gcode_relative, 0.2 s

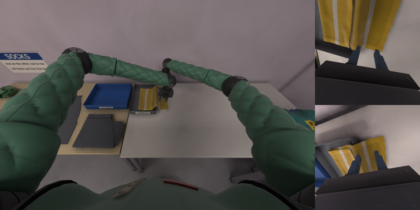R 964 -44 94, 5 19 -98, 0 -98 -19, 40. L 741 -44 95, 9 19 -98, -1 -98 -19, 41. Base. Head 0 49. Camera 146 0 728, 65 0 -76, 0 -100 0

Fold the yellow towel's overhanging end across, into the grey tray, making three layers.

T1 G91 G1 X1.6 Y-16.2 Z-11.1 A-1.1 B1.4 C0.4 S39.7
T2 G91 G1 X-0.5 Y-17.4 Z-11.9 A-1.1 B2.2 C0.4 S40.5
